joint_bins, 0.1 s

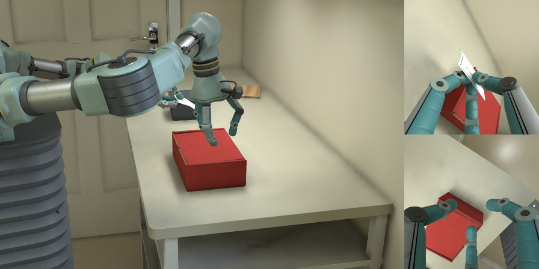R joints 107 47 -93 95 -124 113 20, 548 -286 182, 17 -3 -99, -97 16 -17, 51, tips 0 -33 147, 29 17 147, -29 17 146. L joints 65 32 -69 131 51 -111 -75, 571 79 153, 89 -17 -43, 42 -8 90, 0, tips 0 9 146, 6 -3 146, -5 -3 146. Torso joints 333. Base. Camera 94 -1368 641, 33 87 -37, 93 -36 0

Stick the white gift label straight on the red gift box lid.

128 128 128 128 128 128 128 91 128 128 128 128 128 128 128 128 128 128 110 126 119 131 114 137 1 128 128 128 128 128 128 128 128 128 128 128 128 128
